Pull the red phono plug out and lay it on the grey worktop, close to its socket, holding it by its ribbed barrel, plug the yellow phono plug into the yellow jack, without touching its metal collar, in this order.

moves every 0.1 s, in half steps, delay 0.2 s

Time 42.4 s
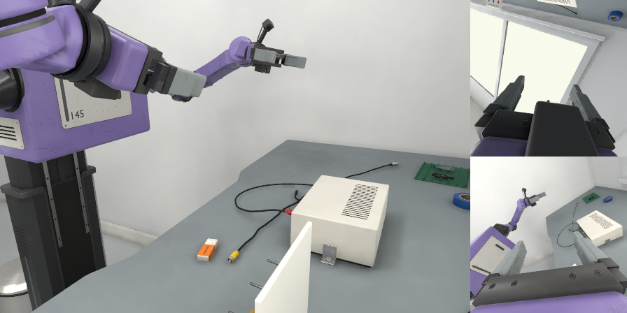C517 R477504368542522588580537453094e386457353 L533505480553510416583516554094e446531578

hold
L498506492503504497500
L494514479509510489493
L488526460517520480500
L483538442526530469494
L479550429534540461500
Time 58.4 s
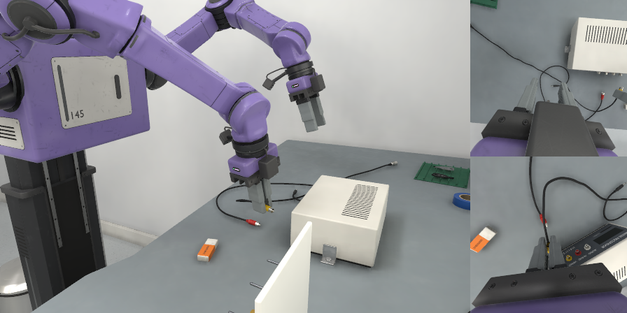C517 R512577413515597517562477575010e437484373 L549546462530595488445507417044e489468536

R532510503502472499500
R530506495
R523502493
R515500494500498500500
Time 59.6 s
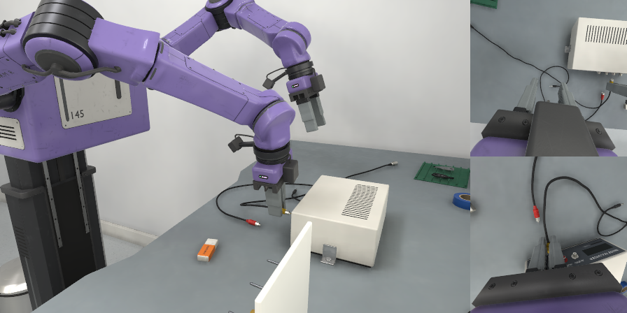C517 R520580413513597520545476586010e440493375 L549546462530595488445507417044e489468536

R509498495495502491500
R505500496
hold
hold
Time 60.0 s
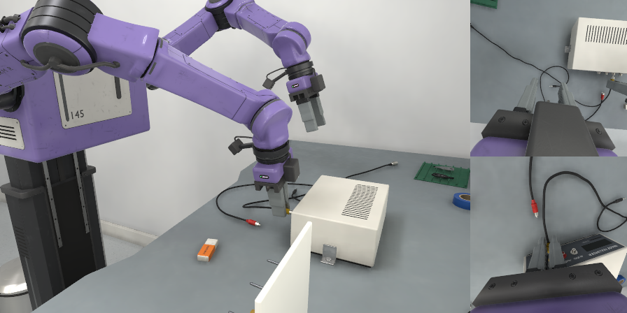C517 R521579412518597518544476586010e440491376 L549546462530595488445507417044e489468536

hold
R500500500
hold
R504500499
R507500496
R511500495
R510500493
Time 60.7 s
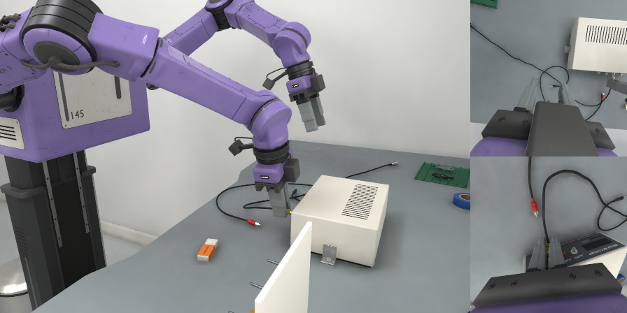C517 R522580412518597517544476586010e440491376 L549546462530595488445507417044e489468536

hold
R505500496
R505500496499500498500
hold
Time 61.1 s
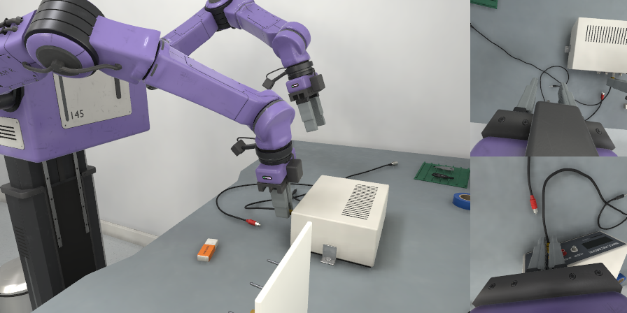C517 R523580411518597518544476586010e441493376 L549546462530595488445507417044e489468536

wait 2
R509500495
R514500492
R520500490
R521500488
R523500487
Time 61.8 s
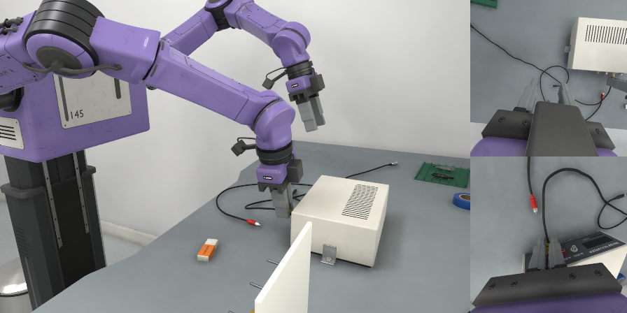C517 R523580411518597518544476586010e441493376 L548546462530595488445507417044e489468536

R525500486
hold
hold
R514500492
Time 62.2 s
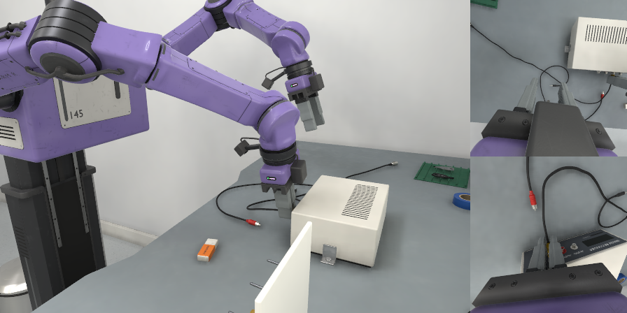C517 R524580411517597518544476586010e442495377 L548546462530595488445507417044e489468536

R507500496
R501500498e495492491
R498500501
R496498501
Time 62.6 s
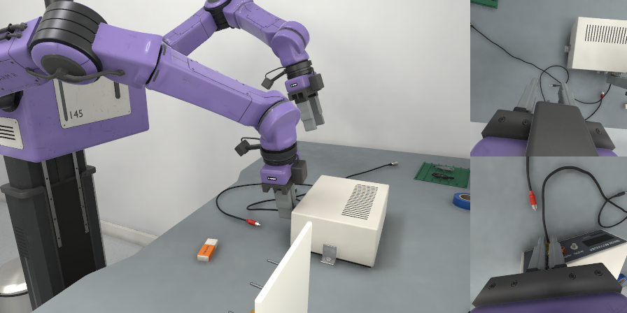C517 R524580411517597518544476586010e441494377 L548546462530595488445507417044e489468536

hold
hold
hold
hold
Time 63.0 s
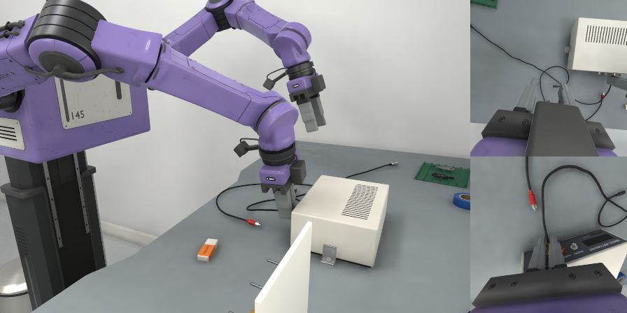C517 R524580411519597517544476586010e441494376 L549546462530595488445507417044e489468536

R496498501500500500510
hold
hold
hold
R499494498
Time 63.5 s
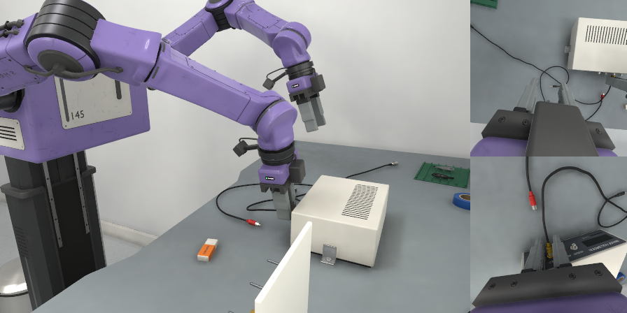C517 R524580411519597517544476586020e441493376 L549546462530595488445507417044e489468536

R497480497
R490458495500500500504
R483436490
R474416489500500500515
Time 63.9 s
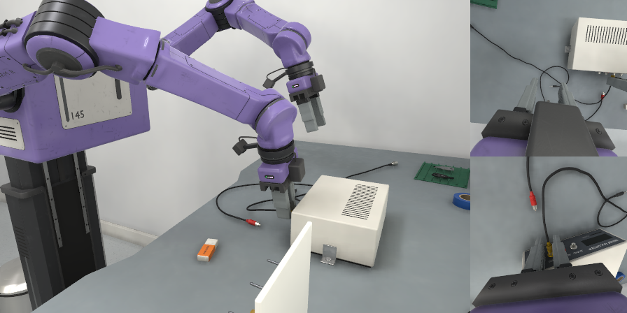C517 R523577411519597517544476586020e440492375 L549546462530595488445507417044e489468536

R469400488e461434472
R468394489500500500507e459436473
R468400489
R472416491501500502503
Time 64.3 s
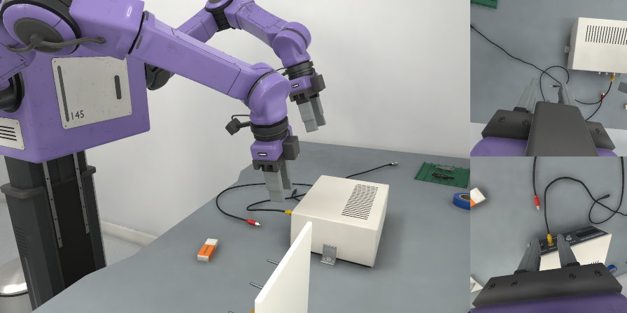C517 R519563409519597517544476586042e435482371 L549546462530595488445507417044e489468536

R477436494
R486458496
hold
R498490499
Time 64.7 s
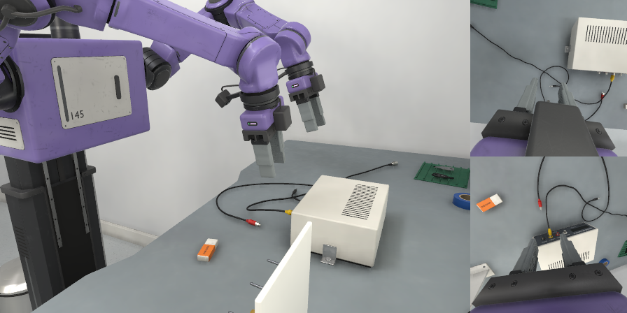C517 R515552408519597518544476586045e430475369 L549546462530595488445507417044e489468536

hold
hold
hold
hold
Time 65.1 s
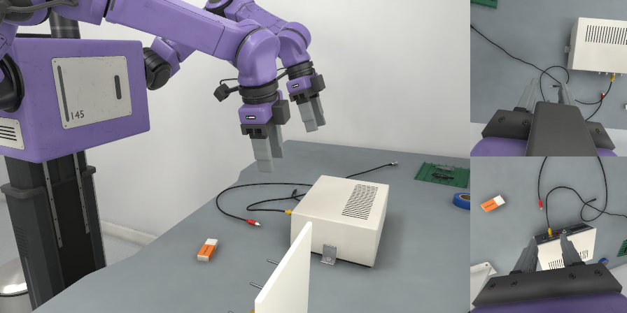C517 R515551407518597518544476586045e430475369 L549546462530595488445507417044e489468536

hold
hold
hold
hold
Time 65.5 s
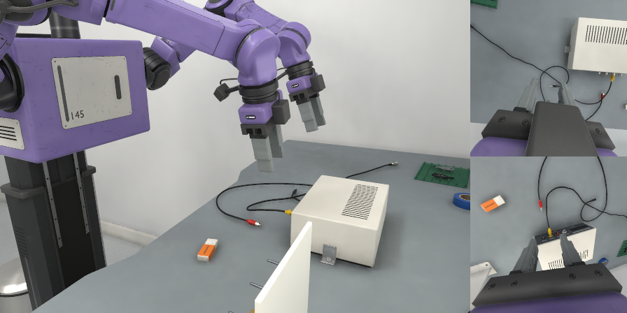C517 R515551407518597518544476586045e430475369 L549546462530595488445507417044e489468536

hold
hold
hold
hold
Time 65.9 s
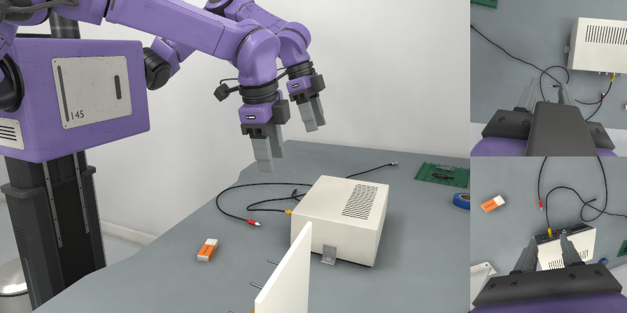C517 R515551407518597518544476586045e430475369 L549546462530595488445507417044e489468536

done
